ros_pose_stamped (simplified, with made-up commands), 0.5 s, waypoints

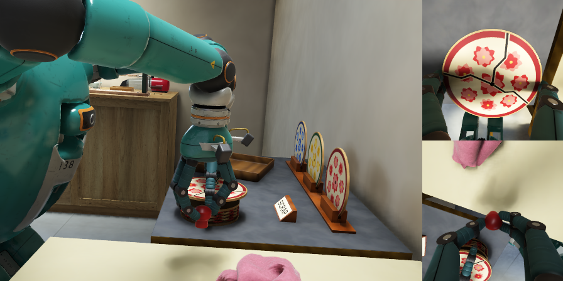R 457 -230 85, 0 0 -100, -90 -44 0, 20, tips 0 -19 144, 12 18 146, -12 18 146. L 464 -43 57, 0 0 -100, 1 -100 0, 126, tips 0 84 140, 12 -85 140, -12 -85 140. Base. Camera 486 -883 338, -3 98 -20, 100 5 6
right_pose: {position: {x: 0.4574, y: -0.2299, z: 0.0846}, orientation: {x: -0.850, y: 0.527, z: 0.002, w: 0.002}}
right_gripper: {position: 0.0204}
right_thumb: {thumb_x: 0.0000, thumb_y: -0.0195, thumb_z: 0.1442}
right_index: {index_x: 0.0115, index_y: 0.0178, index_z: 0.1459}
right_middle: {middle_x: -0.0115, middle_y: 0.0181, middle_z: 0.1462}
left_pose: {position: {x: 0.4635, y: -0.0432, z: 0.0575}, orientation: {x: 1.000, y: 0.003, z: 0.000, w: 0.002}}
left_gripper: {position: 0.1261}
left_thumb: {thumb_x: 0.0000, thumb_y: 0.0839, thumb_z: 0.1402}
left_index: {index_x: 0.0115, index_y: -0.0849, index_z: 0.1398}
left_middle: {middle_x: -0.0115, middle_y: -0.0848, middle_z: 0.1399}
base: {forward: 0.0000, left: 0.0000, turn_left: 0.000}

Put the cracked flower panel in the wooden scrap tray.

right_gripper: {position: 0.0054}
right_thumb: {thumb_x: 0.0000, thumb_y: 0.0097, thumb_z: 0.1289}
right_index: {index_x: 0.0115, index_y: -0.0057, index_z: 0.1354}
right_middle: {middle_x: -0.0115, middle_y: -0.0069, middle_z: 0.1352}
left_pose: {position: {x: 0.4641, y: -0.0433, z: 0.0694}, orientation: {x: 1.000, y: 0.003, z: 0.000, w: 0.002}}
left_thumb: {thumb_x: 0.0000, thumb_y: 0.0776, thumb_z: 0.1430}
left_index: {index_x: 0.0115, index_y: -0.0794, index_z: 0.1426}
left_middle: {middle_x: -0.0115, middle_y: -0.0793, middle_z: 0.1427}
base: {forward: -0.0002, left: 0.0000, turn_left: 0.000}
